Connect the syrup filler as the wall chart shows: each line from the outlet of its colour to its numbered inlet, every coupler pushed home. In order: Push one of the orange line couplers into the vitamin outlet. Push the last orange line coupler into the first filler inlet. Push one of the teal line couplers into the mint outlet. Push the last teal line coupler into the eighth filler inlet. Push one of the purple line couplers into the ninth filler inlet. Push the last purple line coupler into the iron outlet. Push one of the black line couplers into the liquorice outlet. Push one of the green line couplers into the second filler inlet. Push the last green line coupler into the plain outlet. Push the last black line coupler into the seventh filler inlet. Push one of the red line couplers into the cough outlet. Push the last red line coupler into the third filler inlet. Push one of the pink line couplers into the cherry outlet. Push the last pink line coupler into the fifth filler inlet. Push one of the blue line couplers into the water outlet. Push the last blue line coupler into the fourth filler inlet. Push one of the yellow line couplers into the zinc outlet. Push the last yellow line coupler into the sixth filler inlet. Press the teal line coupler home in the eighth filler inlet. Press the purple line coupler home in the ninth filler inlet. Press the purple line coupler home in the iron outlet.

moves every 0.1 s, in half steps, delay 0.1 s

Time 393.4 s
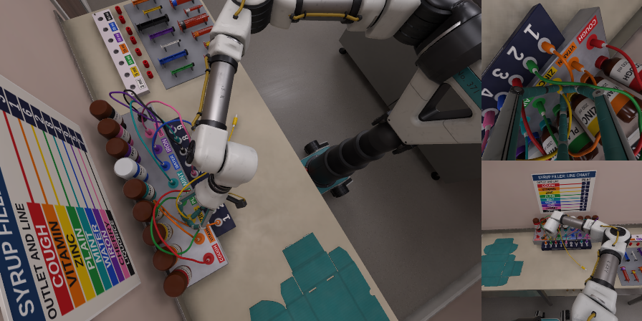C574 R473673253456581461440442446007t500487697i505505699m494508699e513595368

Rt500492502i513505501m488503501
Rt500492502i513506501m488503501
Rt500497500i509505501m491503501
Rt500501500m493502501
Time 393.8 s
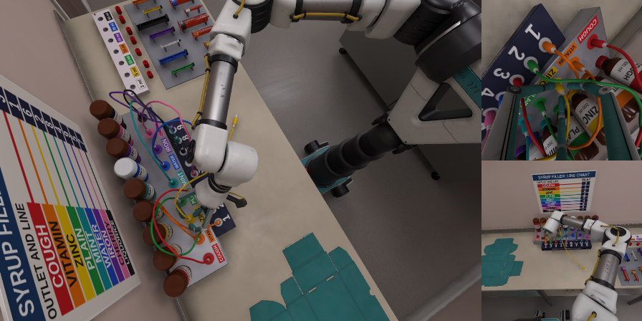C574 R473673253456581461439442446031t500478700i519511699m482510699e513595368

R504496500m495502501
R509494504t500501500
R517490511i500500501m499502500
R532484526i499499500
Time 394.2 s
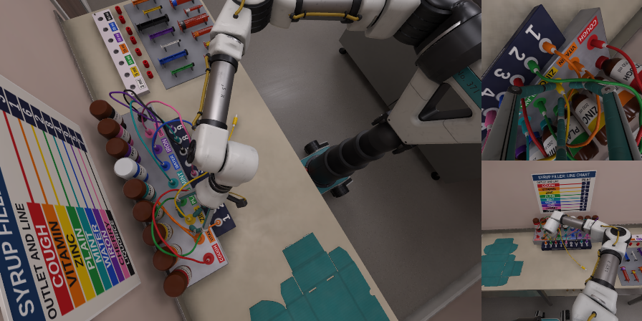C574 R474673254456581461439442446033t500480699i521513700m479511700e513595368

R550478541t500498500i500499500m498502500
R570470558m498501500
R589466572
R615462590i500499500m501500500
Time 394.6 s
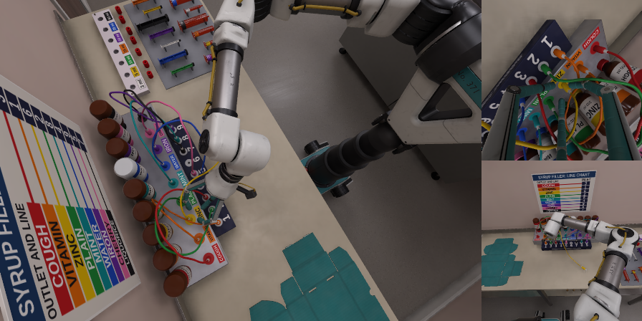C574 R481670260456581461440442446035t500478699i521512700m478513700e514594374

R638464605i499499500e523476601
R649468608501502497500m501499500e525480598
R646472603500504496500i499500500m501499500e527482583
R616484585499516489500m501499500
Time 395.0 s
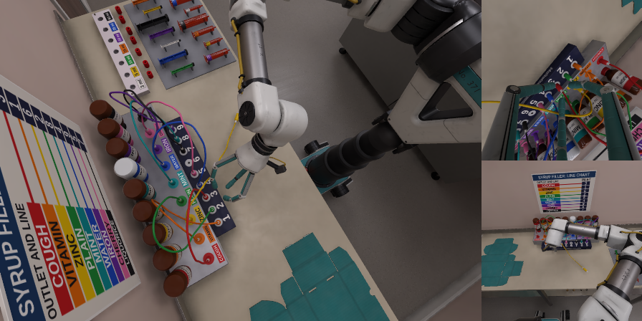C574 R501665276456581461439441446033t500478699i520511700m479512700e516590388

R583492566499528482500m501499500
R545502550497548474500
R519506540497564465500
R502512538497584461500
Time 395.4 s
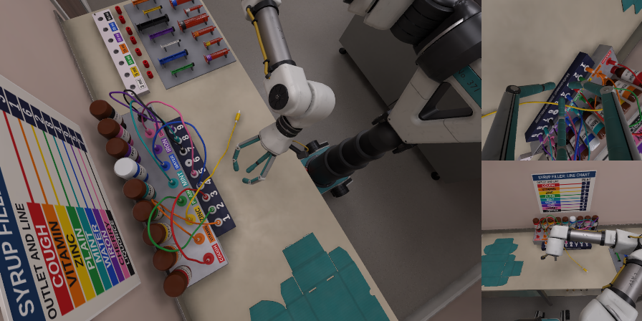C574 R514664288459585468423449462032t500478699i520511700m480511700e519590395

R493516538495600457500
R489520542496616459500e491512471
R487522548500628462500
R485524551503640467500
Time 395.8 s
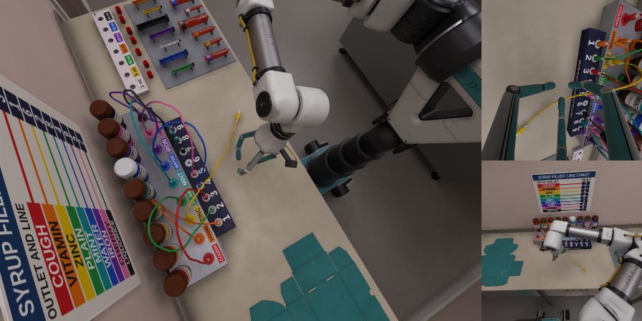C574 R512668295465593485406466505032t500478699i520511700m480511700e518591392

R486526553506646474500
R487524548509632484500
R490520540512614493500
R491516534512596498500
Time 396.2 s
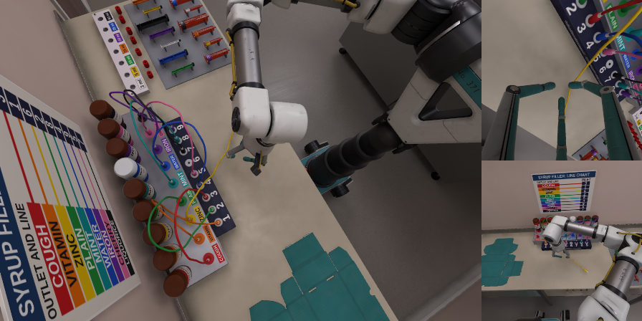C574 R510672305479597512435477573032t500478699i520511700m480511700e516595384

R492514532514590501500
R490520540518606508500e494506464
R487526548526624515500e490478453
R484530554534638525500e489456442
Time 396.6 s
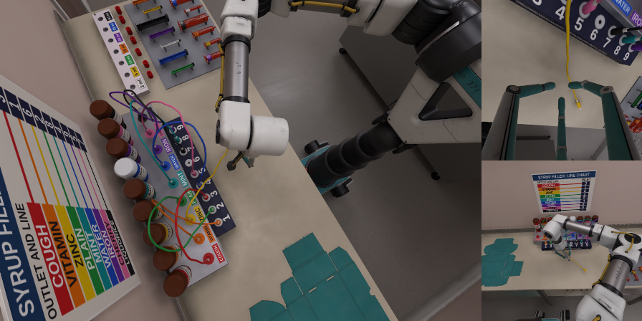C574 R509676312489595530483468593032t500478699i520511700m480511700e514596378

R482530555538640532500e490444435
R483528552541634539500e492448427
R483528552544624544500e494474430
R484524547545610546500e496500438
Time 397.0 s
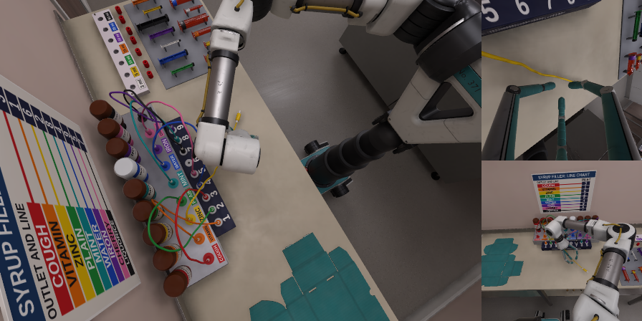C574 R507680322504585553553454571032t500478699i520511700m480511700e513588367

R487524543543594545500e498520449
R489518535538578541500
R494516531532560535500
R496512522525542525500
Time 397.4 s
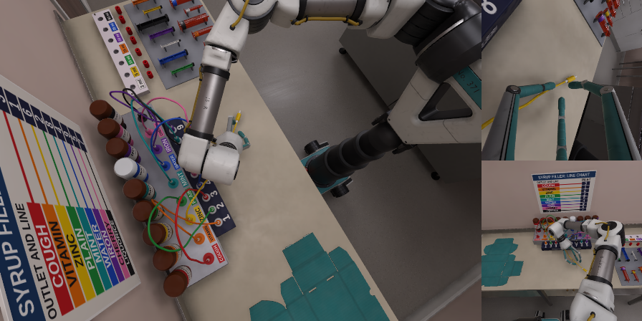C574 R506683330514574566587459527032t500478699i520511700m480511700e513591361

R499506514517528518500
R499502507
hold
hold
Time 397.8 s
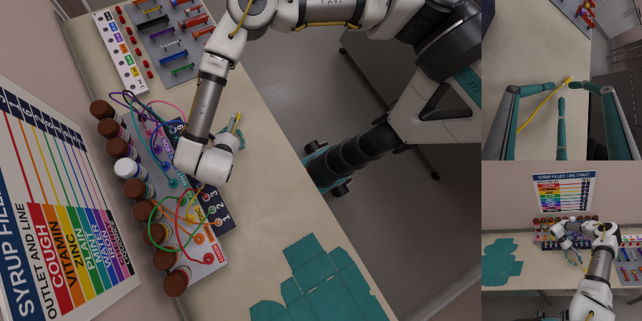C574 R505684332517570569592464514032t500478699i520511700m480511700e513593359

hold
hold
R508498511
R514502526500502500500
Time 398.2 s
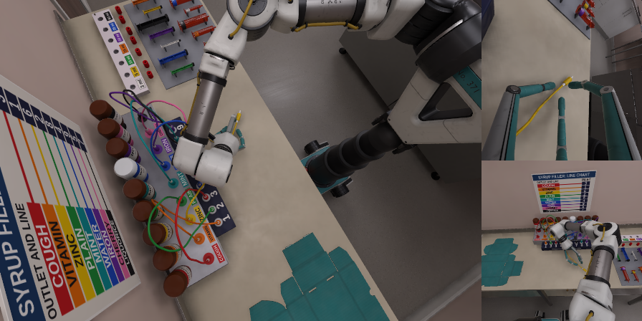C574 R505684332517570569593465514032t500478699i520511700m480511700e513593359

R522508549500504500500
R528516564498506501500
R528522564498506501500
R525528555498506501500
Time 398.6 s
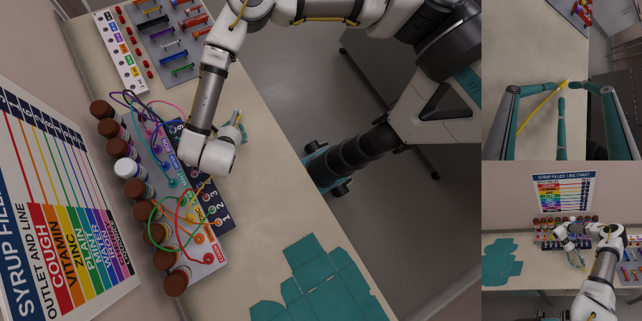C574 R508686340518571569593465512032t500478699i520511700m480511700e513593368

R517530536
R509532518
R506526506
R503520501
